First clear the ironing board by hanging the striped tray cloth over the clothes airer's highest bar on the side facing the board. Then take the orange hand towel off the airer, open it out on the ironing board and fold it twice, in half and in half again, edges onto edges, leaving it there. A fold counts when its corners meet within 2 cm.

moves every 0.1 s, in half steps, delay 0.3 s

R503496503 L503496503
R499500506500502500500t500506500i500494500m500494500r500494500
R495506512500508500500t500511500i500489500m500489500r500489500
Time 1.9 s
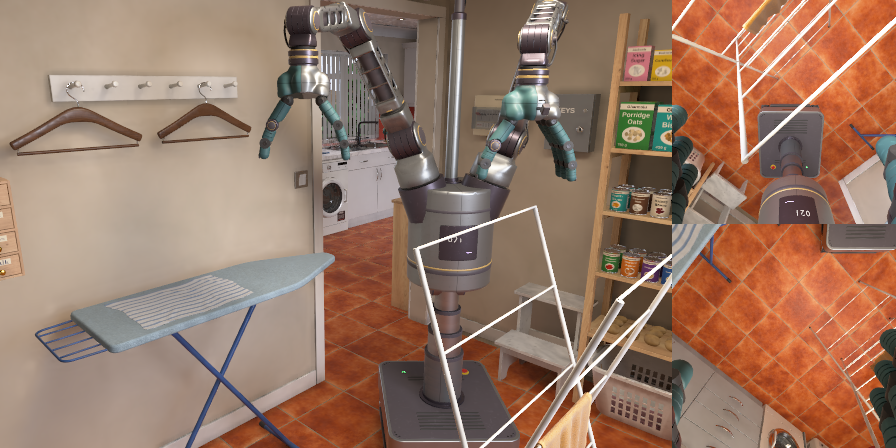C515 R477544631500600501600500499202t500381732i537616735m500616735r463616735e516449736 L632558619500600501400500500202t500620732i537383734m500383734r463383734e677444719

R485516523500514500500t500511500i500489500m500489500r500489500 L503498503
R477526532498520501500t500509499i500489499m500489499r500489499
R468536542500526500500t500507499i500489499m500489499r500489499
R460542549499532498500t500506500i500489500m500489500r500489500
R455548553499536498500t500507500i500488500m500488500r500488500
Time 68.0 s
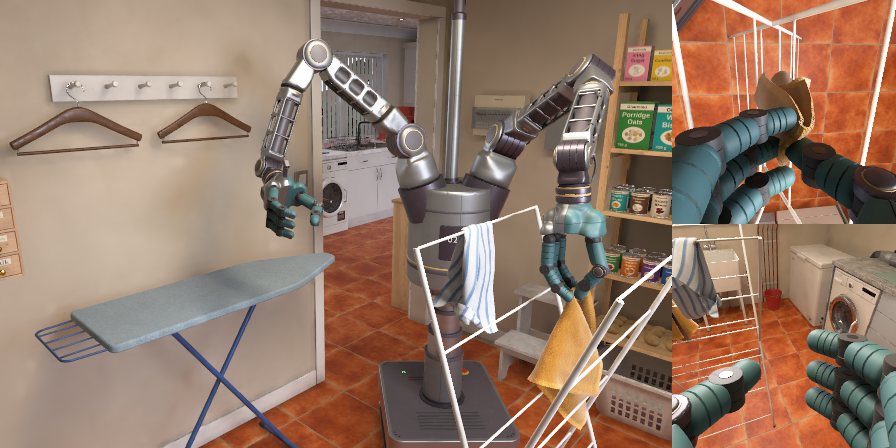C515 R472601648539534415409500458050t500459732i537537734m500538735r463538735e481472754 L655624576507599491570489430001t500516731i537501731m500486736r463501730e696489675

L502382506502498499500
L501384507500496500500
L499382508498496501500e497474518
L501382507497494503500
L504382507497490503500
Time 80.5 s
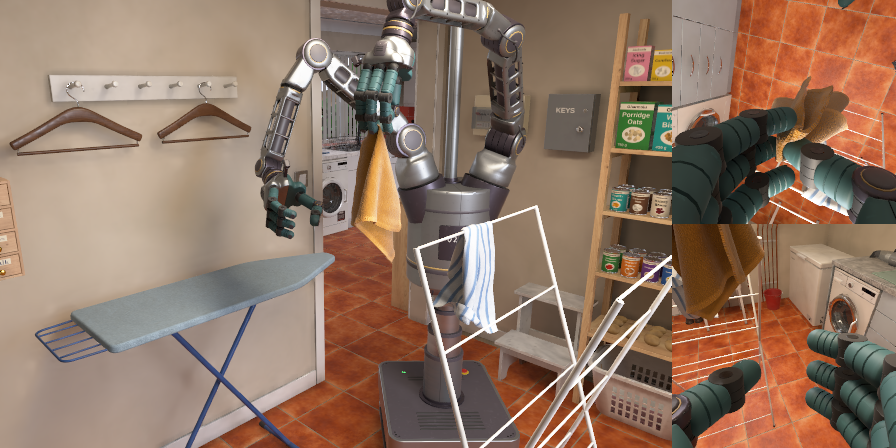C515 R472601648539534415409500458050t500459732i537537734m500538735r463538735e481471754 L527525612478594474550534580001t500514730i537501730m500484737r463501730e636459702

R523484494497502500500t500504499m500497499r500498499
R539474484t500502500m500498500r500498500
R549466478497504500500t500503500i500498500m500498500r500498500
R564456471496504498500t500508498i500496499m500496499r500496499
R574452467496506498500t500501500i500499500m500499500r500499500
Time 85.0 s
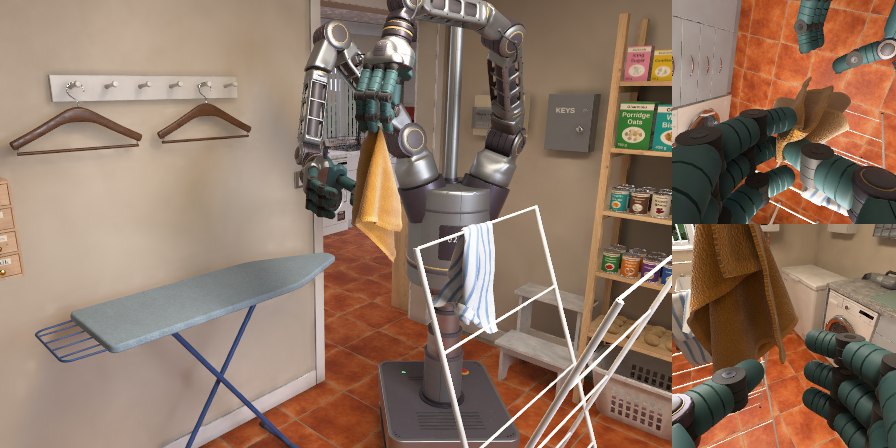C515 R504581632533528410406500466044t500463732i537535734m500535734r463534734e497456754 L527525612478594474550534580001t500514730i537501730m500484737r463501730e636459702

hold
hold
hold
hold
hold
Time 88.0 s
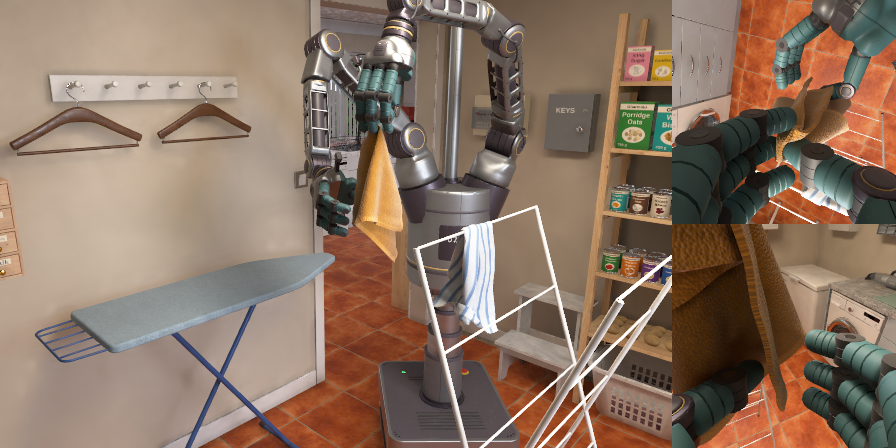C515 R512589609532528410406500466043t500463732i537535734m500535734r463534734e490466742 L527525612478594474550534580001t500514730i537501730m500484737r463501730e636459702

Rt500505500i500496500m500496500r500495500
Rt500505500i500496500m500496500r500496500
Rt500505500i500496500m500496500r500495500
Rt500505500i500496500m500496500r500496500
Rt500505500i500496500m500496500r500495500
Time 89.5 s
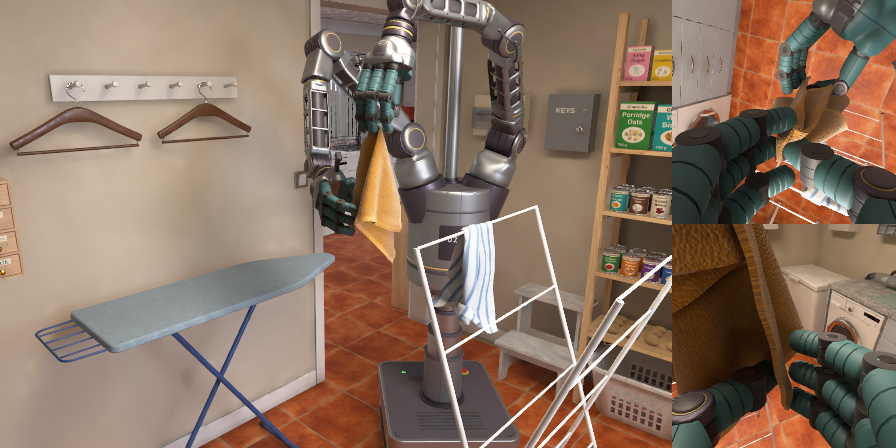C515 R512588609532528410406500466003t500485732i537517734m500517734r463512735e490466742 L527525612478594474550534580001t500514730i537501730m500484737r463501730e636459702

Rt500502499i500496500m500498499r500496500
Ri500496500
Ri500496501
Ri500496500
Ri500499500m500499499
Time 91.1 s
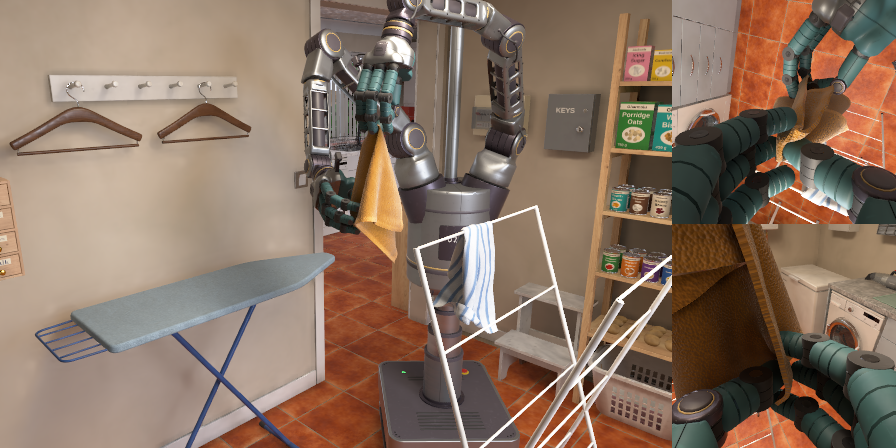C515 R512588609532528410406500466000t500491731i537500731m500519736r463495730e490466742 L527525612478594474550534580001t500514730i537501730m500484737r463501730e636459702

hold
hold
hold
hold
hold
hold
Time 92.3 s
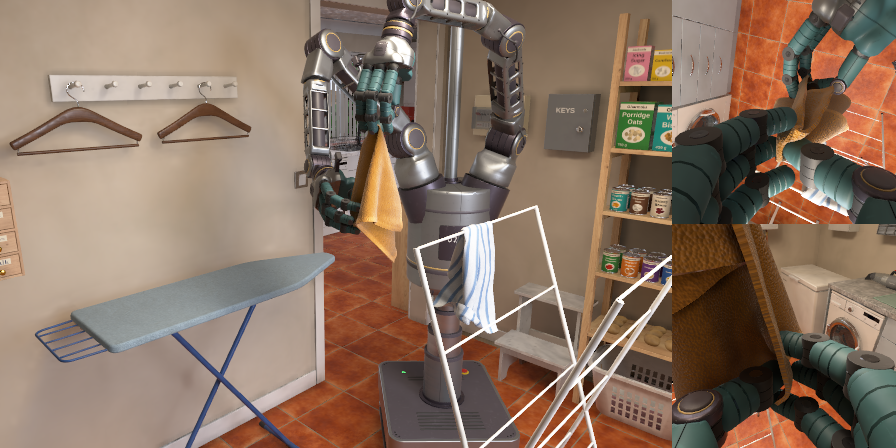C515 R512588609532528410406500466000t500491731i537500731m500519736r463495730e490466742 L527525612478594474550534580001t500514730i537501730m500484737r463501730e635460702

R436490517512502508500 L472540484497500505500
R432490518514502507500 L469542481
R430486519512504508500 L468542483495500504500e475532476
R428490520513504510500 L466544481495500504500
R428488520513504510500 L466546481495500507500
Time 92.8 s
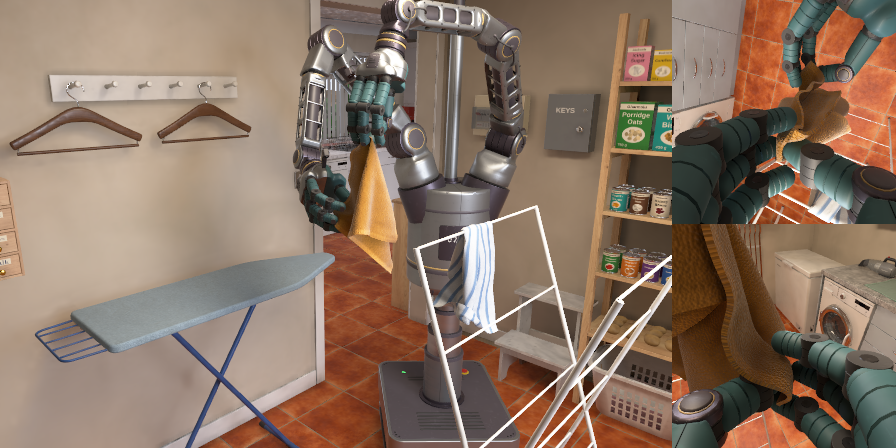C515 R499588612529536412405498468000t500492731i537499730m500520736r463495730e493462746 L521534608476593473549536579001t500513730i537501730m500484737r463501730e632463699

R429488517513504510500 L468544483495500507500
R429490517512504508500 L468544483495500507500
R432488518512504508500t500516492 L468542483
R434490518512504508500 L470540483495500504500
R443490516510504510500 L472536484494500505500
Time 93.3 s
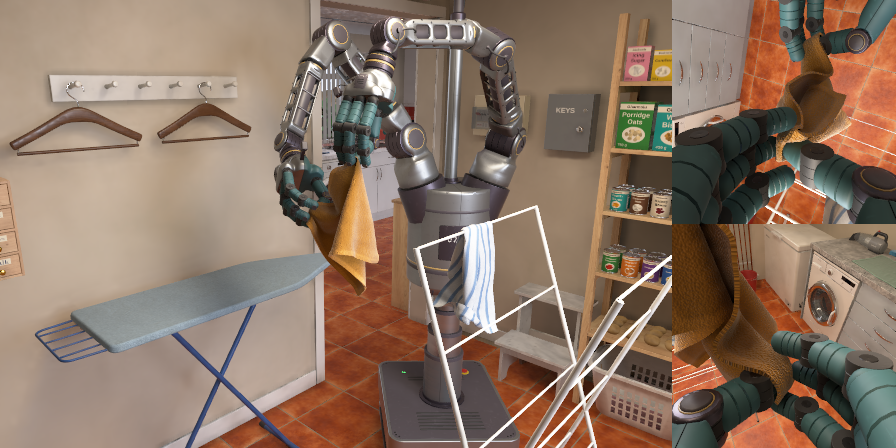C515 R479587617524548416405495470000t500492731i537499730m500520736r463495730e497457750 L511547602473592471548539579001t500513730i537501730m500484737r463501730e626470695

R456492513508504506500 L481526490
R472492510504502505500 L489514496
R488492507503502503500 L497504500
hold
hold
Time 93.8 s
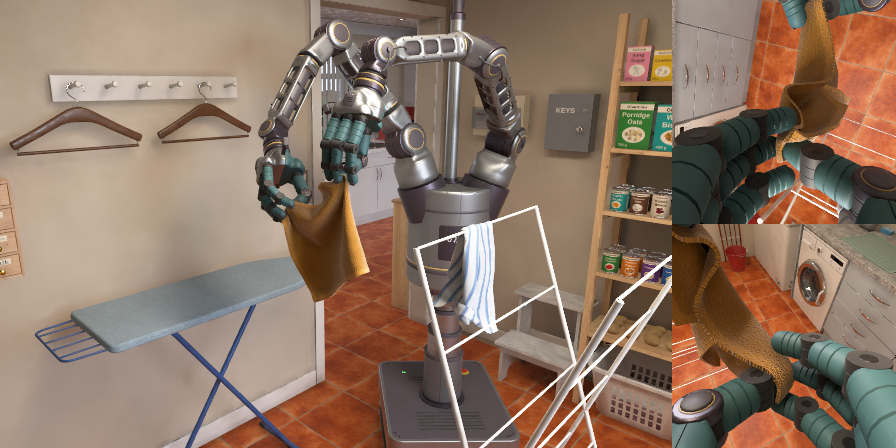C515 R464586620519557420405492471000t500492731i537499730m500520736r463495730e499456751 L504557597471590468547542578001t500513730i537501730m500484737r463501730e621476692

hold
R501496502
hold
hold
hold
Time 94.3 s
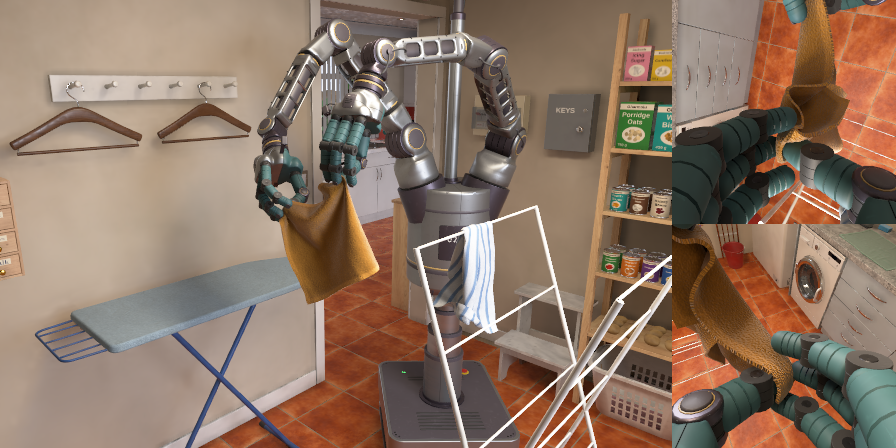C515 R463585621518558421404491472000t500492731i537499730m500520736r463495730e499456751 L503558597471590468547543577001t500513730i537501730m500484737r463501730e620477691

hold
R501494504 L505494503t500489495i500497501m500515494r500497501
R498494504501500502500 L507492502t500503498i500484503m500501496r500484503
R497492505 L508492504t500518501i500470504m500486498r500470504
R498492504501500502500 Lt500524502i500477502m500485498r500477502
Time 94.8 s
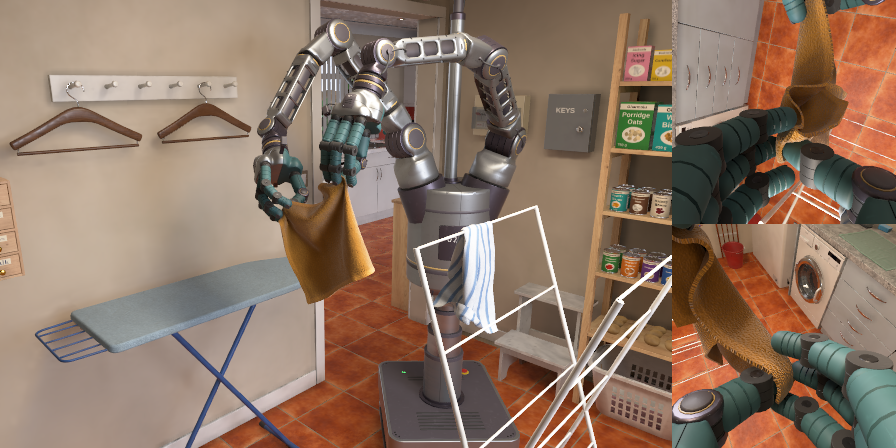C515 R462585621518558421404491472000t500492731i537499730m500520736r463495730e499456751 L503558597471590468547543577001t500513730i537500731m500484737r463500730e620477691

R497492505504500502500 L507494505t500522503i500480502m500482500r500480502
R492492506 L508496506500500503500t500511501i500489501m500491500r500489501
R482490510505502503500 L509500511501498504500
R470486514507502505500 L507506518504496507500
R453480521512502508500 L506512526506496511500
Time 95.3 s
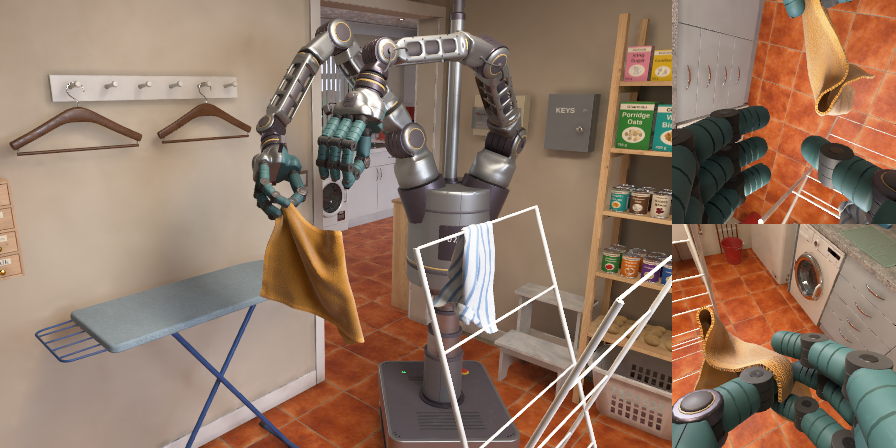C515 R461585621517560422405491472000t500492731i537499730m500520736r463495730e500455751 L504557597471590468547543577041t500536732i537470735m500467734r463470734e621476691

R435478528516504510500 L507522533507496515500
R420474532519506513500 L507528541508494519500
R413472536521506513500 L508532545509492521500
R407470538523506515500 L508532548511492520500
R404472538524506517500 L508534548511494520500
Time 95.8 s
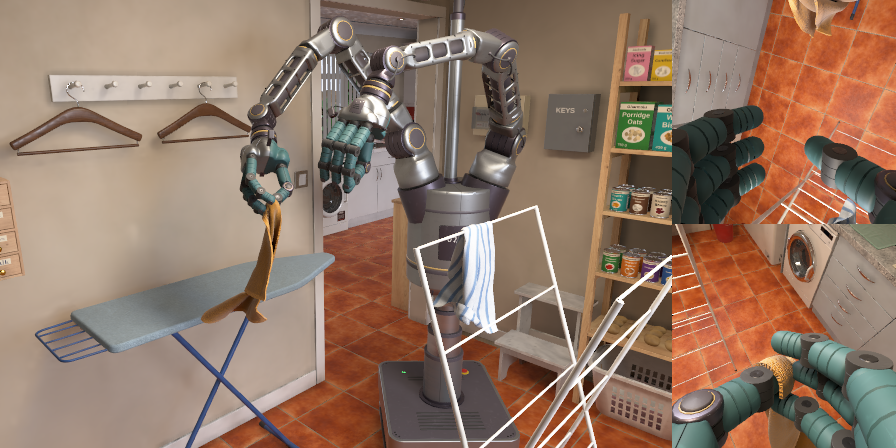C515 R445582627510570429405487473000t500492731i537499730m500520736r463495730e502453752 L505562604462587470538544581045t500538732i537465735m500465734r463465735e631470692

R403472536522506518500 L505536547512494521500
R406472536522506518500 L504540549513492523500
R408470537524508517500 L493548555515492524500
R417466535524508517500 L480558561514492527500
R436464529521506516500 L464568563516490529500
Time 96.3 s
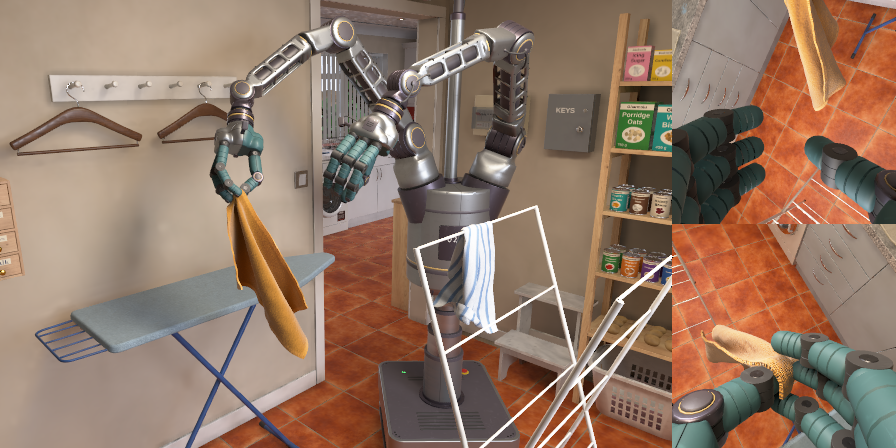C515 R422576636499582443405481474000t500492731i537499730m500520736r463495730e502454749 L505571614449582473524544587045t500538732i537465735m500465734r463465735e641465693

R457468523517506514500 L453572562516490529500
R477470516513506513500 L443570560514490527500t500499500
R489472512512504511500 L439570555512492527500
R496470508510502510500 L436570555512492527500
R498472510511502507500 L437570552512490527500
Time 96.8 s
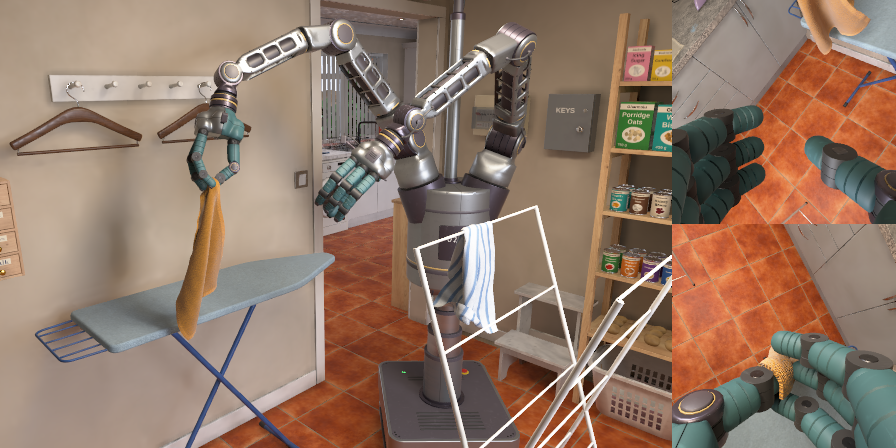C515 R404569644487591460407475474000t500492731i537499730m500520736r463495730e502456743 L496588629433570476506536593045t500538732i537465735m500465734r463465735e642467691

R502472509511502507500 L434568555512490527500e428564476
R500474510511502507500 L435568553510490525500e427572477
R498472510511502507500 L436570555510492525500e427582474
R498472510511502507500 L436570555510492525500
R498472510511502507500 L435570553512490527500
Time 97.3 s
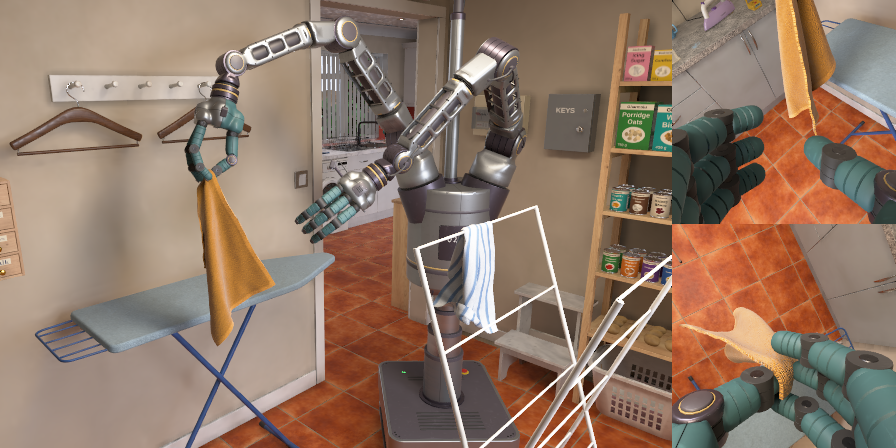C515 R401562646479593469408470474000t500493731i537499730m500520736r463495730e506454741 L476608643419554476488525596044t500537732i537465735m500465734r463465735e624482685

R498474510511504507500 L435572553512490527500
R498474510509504505500 L435570553510490525500
R498474510509502505500 L437564552510490525500
R498476510509500505500 L446558547508492522500
R499478508508502504500 L456548541507494518500e453600500
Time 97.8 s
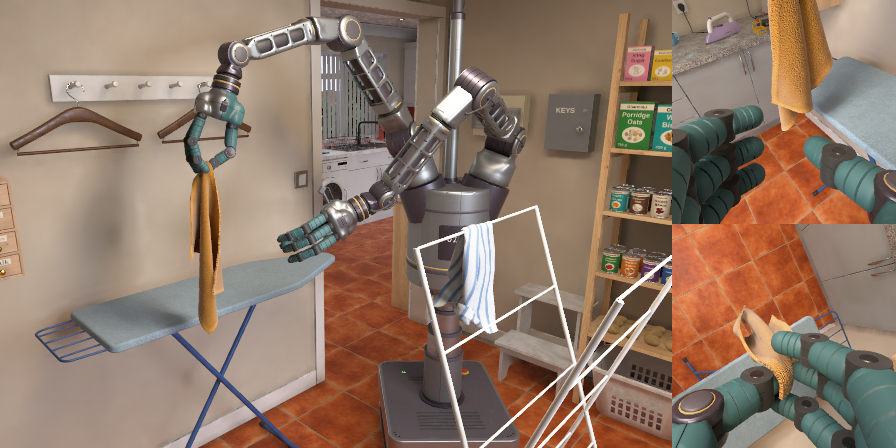C515 R400557648473594478409468473000t500493731i537499730m500520736r463495730e508453740 L460625655412540474477512597044t500537732i537465735m500465734r463465735e611501680

R502482506505502503500 L469532528506496513500e464576504
R504488505 L478520521503498510500e473558504
R504492505501500502500 L490508510
R501494504 L499502506501500502500
hold
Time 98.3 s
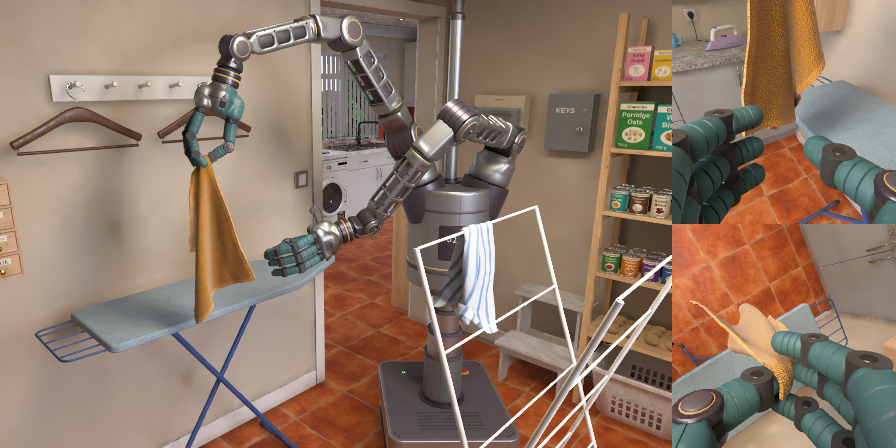C515 R399553650470594484410466472000t500493731i537499730m500520736r463495730e509453738 L448637664409527470469501595044t500537732i537465735m500465734r463465735e598525679

R503494503
hold
hold
hold
R505494503
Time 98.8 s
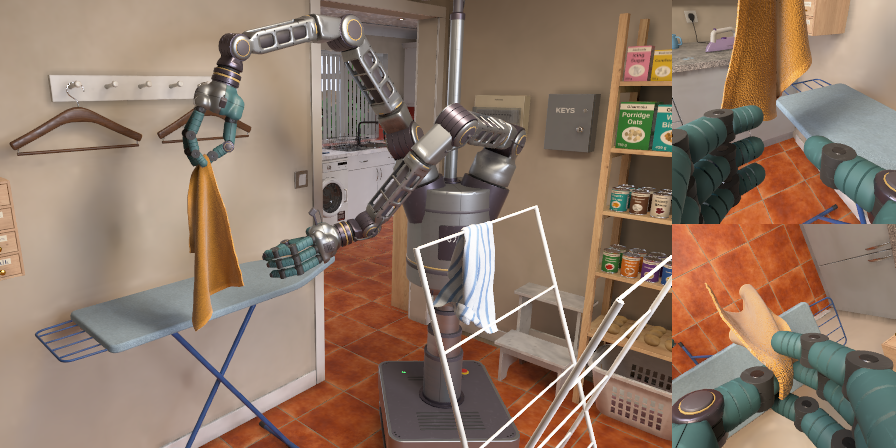C515 R398552650470594484410466472000t500493731i537499730m500520736r463495730e509453738 L447638665408526470469500595044t500537732i537465735m500465734r463465735e597528679

hold
hold
hold
hold
hold
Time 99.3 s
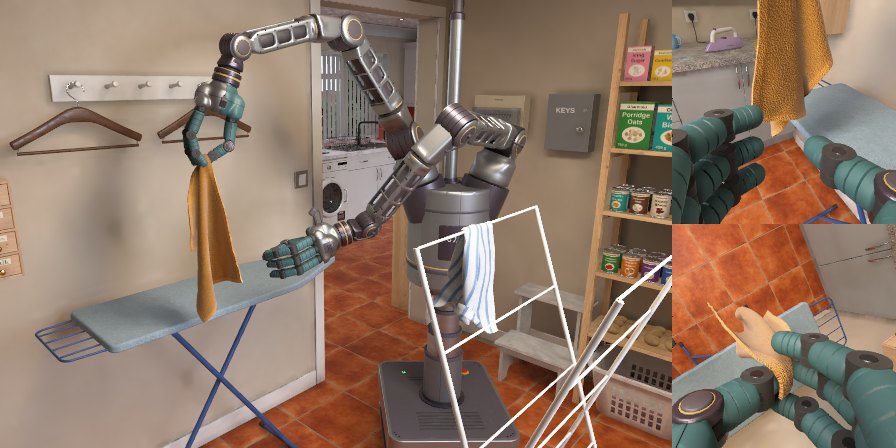C515 R398552650470594484410466472000t500493731i537499730m500520736r463495730e509453738 L447638665408526470469500595044t500537732i537465735m500465734r463465735e597528679

hold
hold
hold
hold
hold
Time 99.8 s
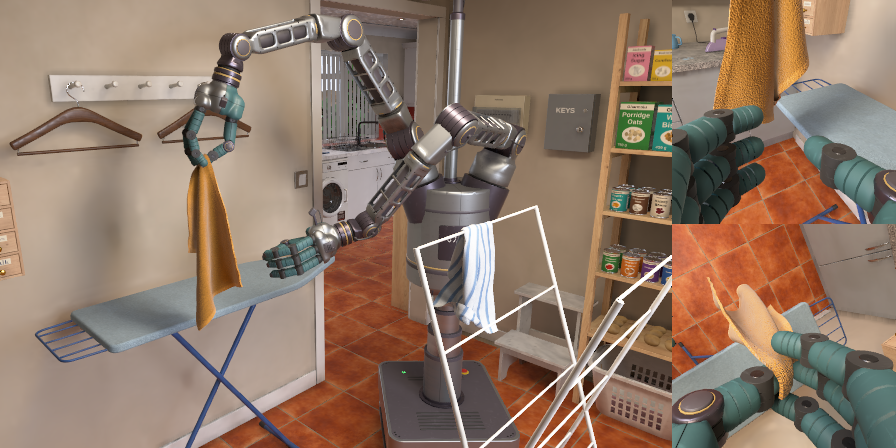C515 R398552650470594484410466472000t500493731i537499730m500520736r463495730e509453738 L447638665408526470469500595044t500537732i537465735m500465734r463465735e597528679

hold
hold
hold
hold
hold
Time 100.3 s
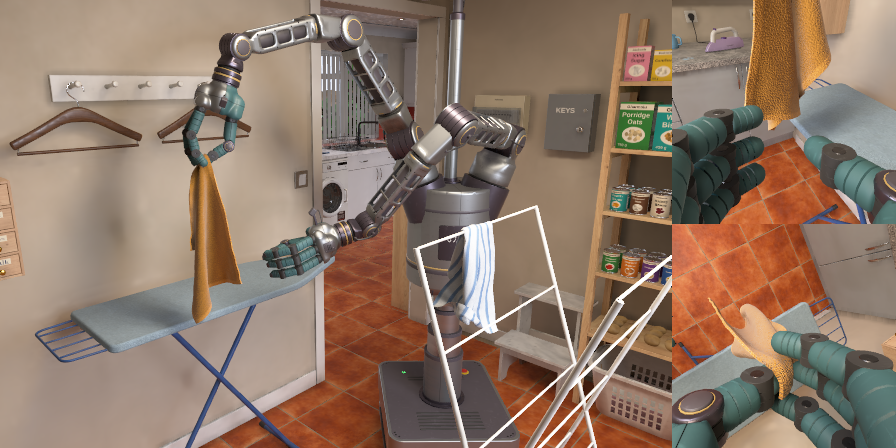C515 R398552650470594484410466472000t500493731i537499730m500520736r463495730e509453738 L447638665408526470469500595044t500537732i537465735m500465734r463465735e597528679

hold
hold
hold
hold
hold
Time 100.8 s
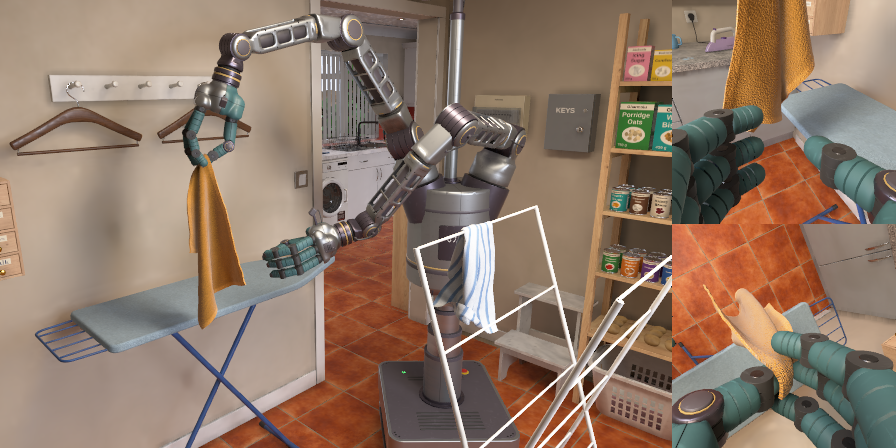C515 R398552650470594484410466472000t500493731i537499730m500520736r463495730e509453738 L447638665408526470469500595044t500537732i537465735m500465734r463465735e597528679

hold
hold
hold
hold
hold
